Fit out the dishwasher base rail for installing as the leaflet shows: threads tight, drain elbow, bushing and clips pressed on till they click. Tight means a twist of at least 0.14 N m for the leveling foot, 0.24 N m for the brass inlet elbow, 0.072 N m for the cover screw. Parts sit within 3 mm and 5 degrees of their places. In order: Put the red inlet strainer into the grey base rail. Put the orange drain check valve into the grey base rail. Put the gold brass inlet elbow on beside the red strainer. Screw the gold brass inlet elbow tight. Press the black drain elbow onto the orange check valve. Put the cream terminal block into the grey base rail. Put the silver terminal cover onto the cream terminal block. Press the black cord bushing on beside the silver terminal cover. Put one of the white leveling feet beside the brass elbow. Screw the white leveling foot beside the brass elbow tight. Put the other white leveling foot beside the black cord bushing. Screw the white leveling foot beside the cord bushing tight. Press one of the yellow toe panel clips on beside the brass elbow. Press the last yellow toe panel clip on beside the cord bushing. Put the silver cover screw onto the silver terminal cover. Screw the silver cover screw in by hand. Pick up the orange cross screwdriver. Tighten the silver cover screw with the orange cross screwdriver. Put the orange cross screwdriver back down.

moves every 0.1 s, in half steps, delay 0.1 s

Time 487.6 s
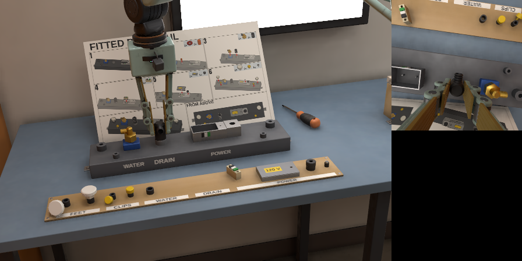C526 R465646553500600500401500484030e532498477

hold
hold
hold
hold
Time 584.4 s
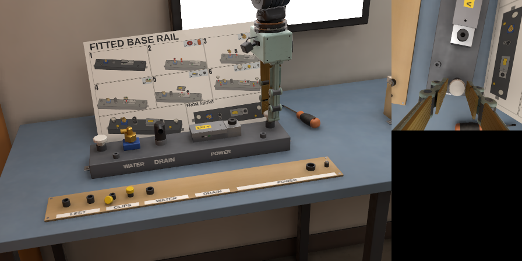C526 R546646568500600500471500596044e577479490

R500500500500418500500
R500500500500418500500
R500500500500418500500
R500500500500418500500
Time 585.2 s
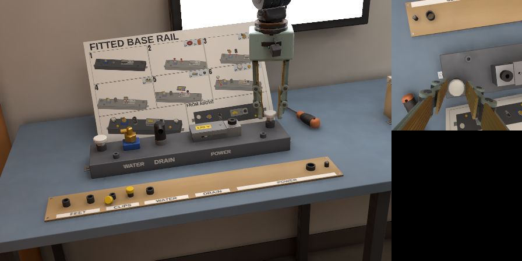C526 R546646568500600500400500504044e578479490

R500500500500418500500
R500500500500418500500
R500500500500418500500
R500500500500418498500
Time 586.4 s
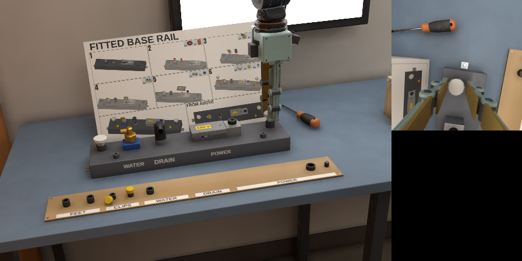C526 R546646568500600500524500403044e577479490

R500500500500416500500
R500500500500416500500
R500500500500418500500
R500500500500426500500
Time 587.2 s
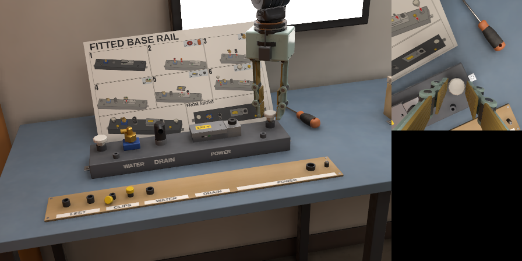C526 R546646568500600500591500459044e577479490

hold
hold
hold
hold
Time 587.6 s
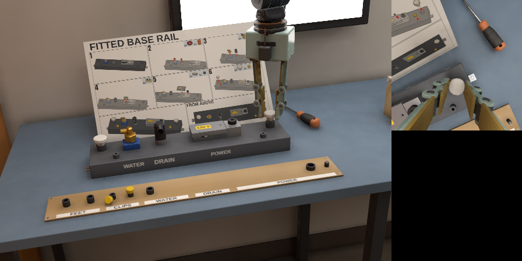C526 R546646568500600500591500459036e577479490

hold
R500500500500536500504
R500500500500570500500
R500500500500582500500
R502500500500582500500
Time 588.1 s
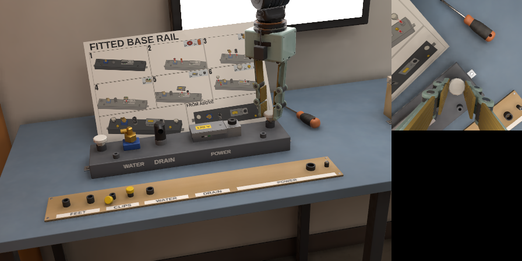C526 R546646568500600500573500432036e577479490

R502500500500584500500
R502500498500584500500
R500500498500582500500
R502500498500582500500
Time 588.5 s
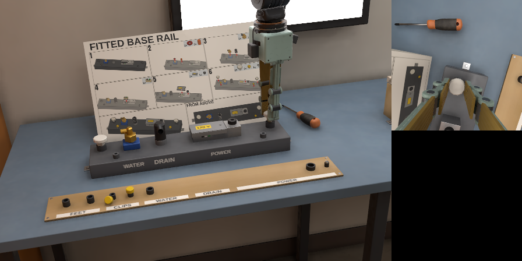C526 R546646568500600500520500402036e577479490

R502500498500582500500
R502500498500582500500
R503500497500582500500
R503500497500584500500
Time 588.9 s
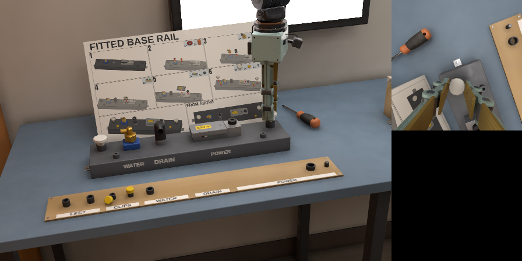C526 R546647569500600500459500409036e577479490

R503500497500584500500
R501500496500584500500
R501500496498582500500
R501500496498582500500
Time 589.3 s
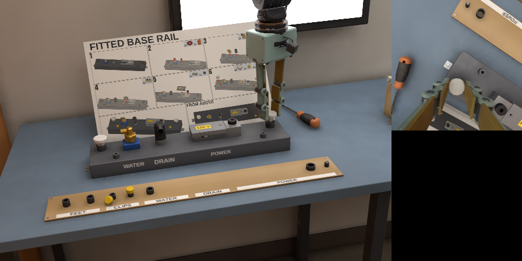C526 R546647569499600501414500450036e578479490

R501500496498582500500
R501500496498584500500
R501500496498584500500
R499500496498582500500
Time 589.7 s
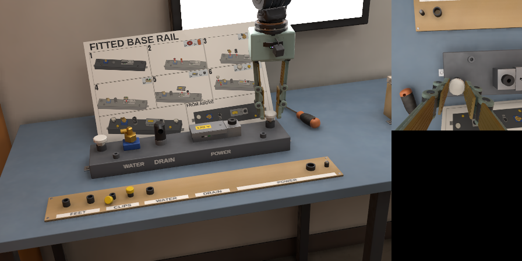C526 R546647569500600500400500509036e578479490

R499500496500582500500
R499500496498582500500
R499500496498582502500
R499500496498582502500
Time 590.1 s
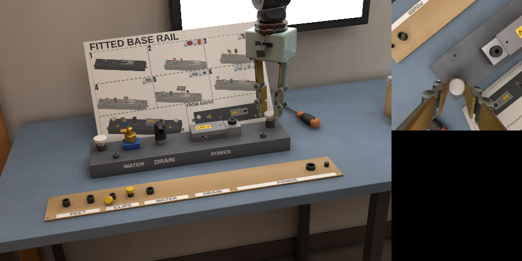C526 R546647569500600501424500565036e577479490

R497500495500584500500
R497500495500584500500
R497500497500582502500
R497500497500582502500
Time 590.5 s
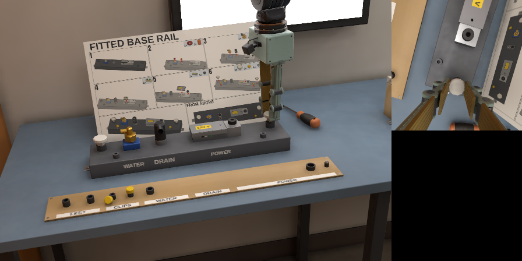C526 R547647568501600501476499597036e577479490

R497500497500582502500
R497500497500582502500
R498500500500584502500
R496500499500584502500
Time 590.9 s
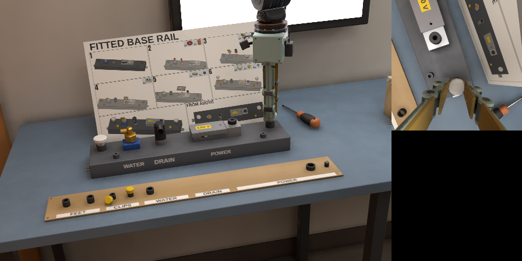C526 R547647568500600500537500593036e577479490

R496500499500582502500
R496500499500572502510
R498500500500542502508
hold
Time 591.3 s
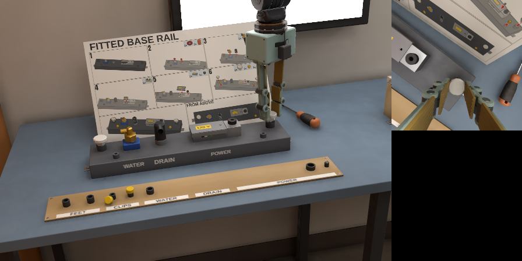C526 R546647568500600500581500559038e577479490

hold
R500500500500488500500
R500500500500458500500
R498500500500430500500
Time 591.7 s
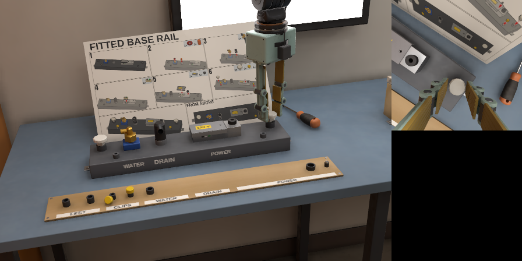C526 R546647568500600500577500563044e577479490

R500500500500418500500
R500500500500416500500
R500500500500416500500
R500500500500418500500
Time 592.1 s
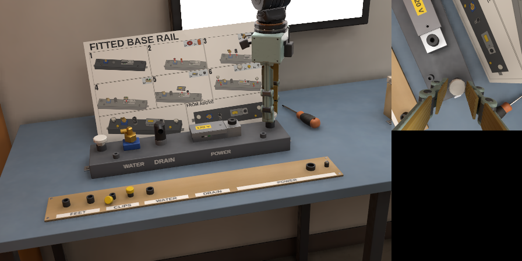C526 R546647568500600500528500596044e577479490

R500500500500418500500
R500500500500418500500
R500500500500418500500
R500500500500418500500
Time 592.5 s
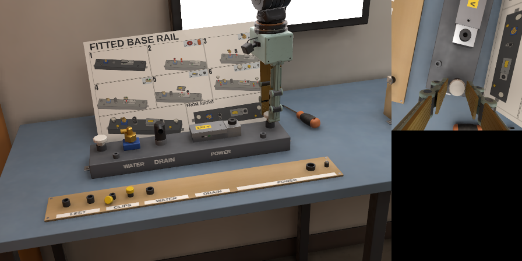C526 R546647568500600500467500595044e577479490

R500500500500416500500
R500500500500416500500
R500500500500418500500
R500500500500418500500
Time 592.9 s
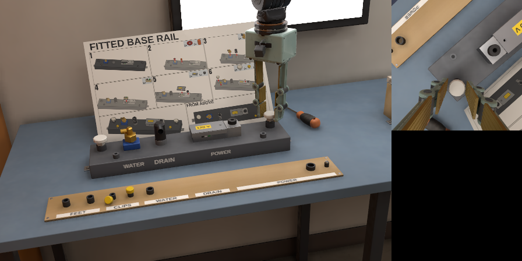C526 R546647568500600500418500558044e577479490

R500500500500418500500
R500500500500416500500
R500500500500416500500
R500500500500418500500
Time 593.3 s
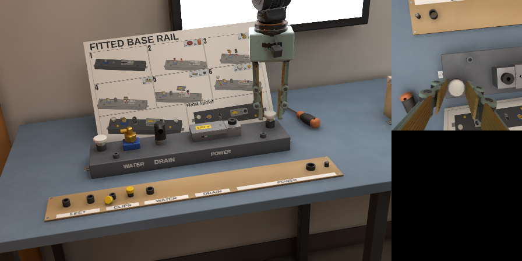C526 R546647568500600500400500499044e577479490

R500500500500418500500
R500500500500418500500
R500500500500418500500
R500500500500418500500
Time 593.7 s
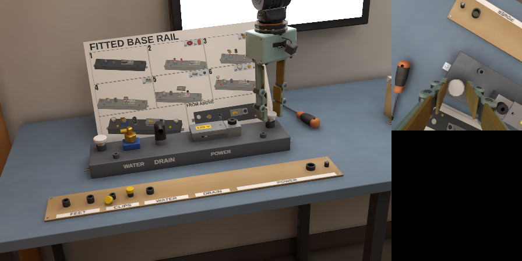C526 R546647568500600500419500442044e577479490

R500500500500418500500
R500500500500416500500
R500500500500416500500
R500500500500418500500
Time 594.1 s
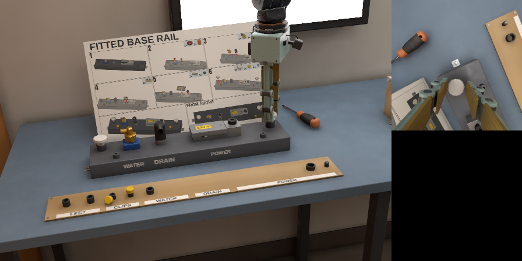C526 R546647568500600500468500405044e577479490

R500500500500418500500
R500500500500418500500
R500500500500418500500
R500500500502418500500
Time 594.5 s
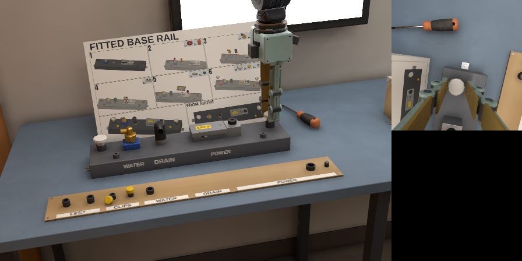C526 R546647568500600500529500404044e577480490

R500500500502418500500
R500498500500418500500
R500500500500416500500
R500500500500432500500
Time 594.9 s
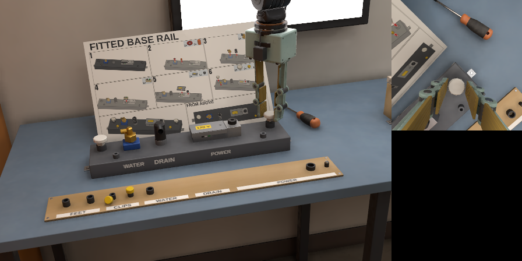C526 R546647568500600500579500439044e577479490

R500500500500466500500
hold
hold
R500500500500500500485
R500500500500500500500
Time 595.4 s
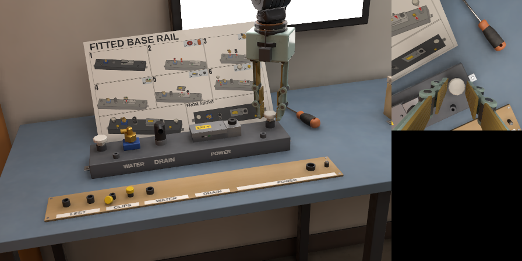C526 R546647568500600500591500459044e577479490

hold
hold
hold
hold
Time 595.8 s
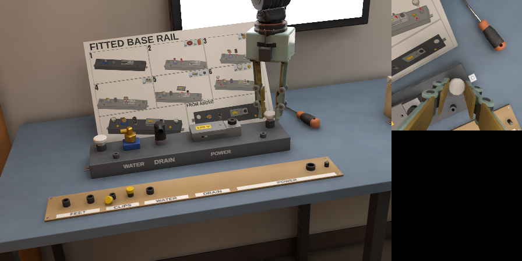C526 R546647568500600500591500459036e577479490

hold
R500500500500500500504
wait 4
R500500500500534500500
R500500500500570500500
R500500500500584500500
R500500500500582500500
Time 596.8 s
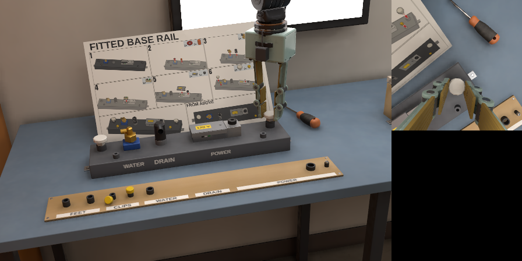C526 R546647568500600500578500437036e577479490

R502500500500582500500
R502500498500584500500
R502500498500584500500
R502500498500582500500
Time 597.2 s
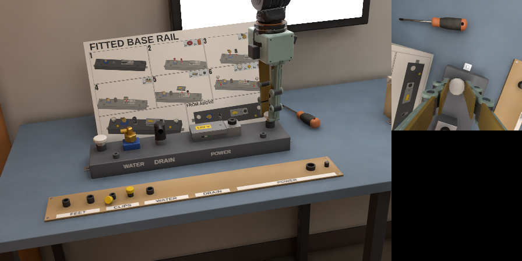C526 R546647568500600500527500404036e577479490

R502500498500582500500
R502500498500584500500
R503500497500584500500
R503500497500582500500
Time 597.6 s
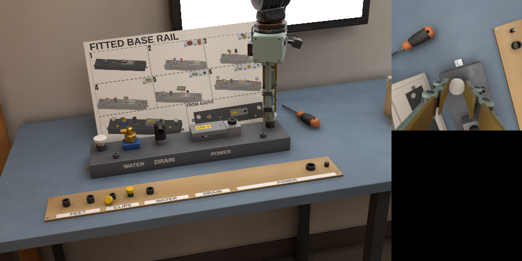C526 R546647568500600500466500406036e577480490

R503500497500582500500
R501500496498582500500
R501500496498582500500
R501500496498582500500
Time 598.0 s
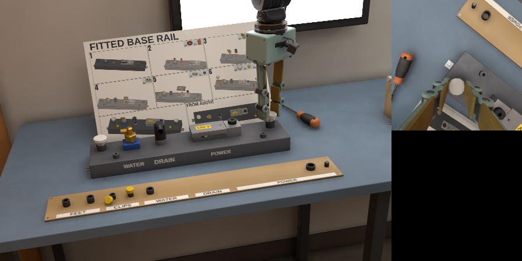C526 R546647569500600500418500443036e577480490

R501500496500584500500
R501500496500584502500
R501500496498582502500
R499500496498582502500
